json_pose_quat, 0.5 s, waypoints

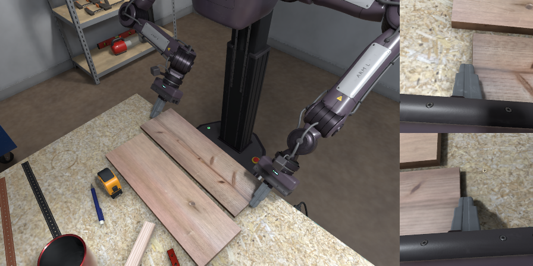R 439 3 17, 69 -1 -72, -5 -100 -3, 0. L 471 467 16, 68 -9 -72, -10 -99 3, 0. Camera 836 608 705, -48 -46 -75, -69 72 0
{"right": {"position": [0.439, 0.003, 0.017], "rotation": [0.004, -0.928, 0.029, -0.372], "gripper": 0.000}, "left": {"position": [0.471, 0.467, 0.016], "rotation": [0.031, 0.927, -0.040, 0.370], "gripper": 0.000}}

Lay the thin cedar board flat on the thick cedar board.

{"right": {"position": [0.435, 0.016, 0.032], "rotation": [0.006, -0.928, 0.026, -0.372]}, "left": {"position": [0.467, 0.455, 0.030], "rotation": [0.035, 0.927, -0.043, 0.370]}}
